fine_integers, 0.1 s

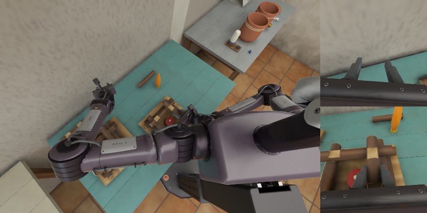R 314 148 108, 54 54 -64, 70 -71 -1, 29. L 473 583 176, 73 33 -60, 41 -91 1, 52. Base. Camera 0 315 964, 39 -7 -92, -7 -100 5
31397,14753,10849,-23949,-9759,-11113,2889,47271,58323,17581,-25995,-5648,-12954,5189,0,0,0

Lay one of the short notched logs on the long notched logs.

31423,14749,10874,-23942,-9754,-11117,5189,47277,58342,17576,-25995,-5649,-12953,5189,-8,-5,-6
